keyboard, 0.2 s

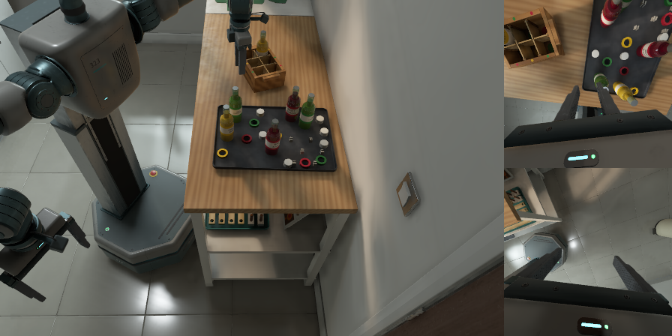R -403 790 288, 0 100 0, -45 0 -90, 128. L -14 846 1104, 1 100 1, 28 1 -96, 42. Base. Camera 1941, 3 80 59, 100 -4 0

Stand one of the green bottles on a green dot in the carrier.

R> s1 L> a9 f13 s26
